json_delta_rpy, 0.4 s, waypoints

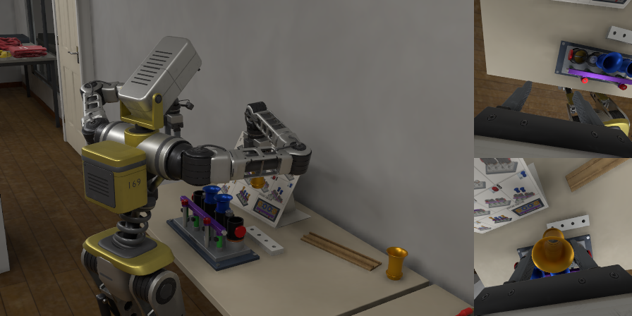R 467 -112 281, 13 4 -99, -36 -93 -9, 66. L 383 227 312, 2 -2 -100, -38 -92 1, 80. Base. Camera -974 -1186 931, 73 60 -33, 64 -77 2

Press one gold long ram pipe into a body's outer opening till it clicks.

{"right": {"position": {"x": 1.2, "y": 98.2, "z": -1.3}, "rotation": {"roll": -0.6, "pitch": -0.2, "yaw": 8.5}, "grip": 0.51}, "left": {"position": {"x": -0.9, "y": 33.5, "z": 7.5}, "rotation": {"roll": 0.9, "pitch": 1.3, "yaw": 6.2}}}
